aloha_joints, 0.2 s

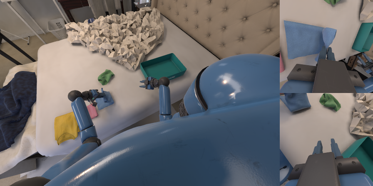R joints 26 -9 120 42 -84 -87, 481 -245 138, 62 44 -65, 77 -49 41, 31. L joints 0 12 96 36 -94 10, 548 86 105, 19 -58 -79, -1 -81 59, 8. Torso joints 586. Base. Camera 88 -29 809, 42 -22 -88, -45 -89 0
[0.000, 0.213, 1.672, 0.622, -1.640, 0.177, 0.09, 0.452, -0.152, 2.096, 0.732, -1.461, -1.527, 0.33, 0.586, 0.000, 0.000, 0.000]

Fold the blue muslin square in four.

[0.081, 0.212, 1.606, 0.711, -1.637, 0.063, 0.07, 0.452, -0.152, 2.096, 0.732, -1.460, -1.526, 0.33, 0.586, 0.000, 0.000, 0.000]
